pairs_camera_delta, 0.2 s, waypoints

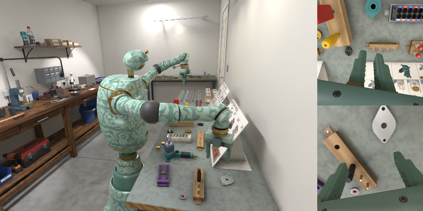R 265 236 836, 3 96 29, 85 14 -51, 75. L 215 -187 1552, 5 95 30, 43 -29 86, 14. Base. Camera 613, -4 -95 -29

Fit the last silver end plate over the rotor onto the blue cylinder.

R: position x=+31 y=+18 z=+6 rotation rx=-0.6 ry=-8.9 rz=-3.4 | L: position x=+0 y=+0 z=+0 rotation rx=+0.0 ry=+0.0 rz=+0.1 | base forward=+0 left=+0 turn_left=+0.0
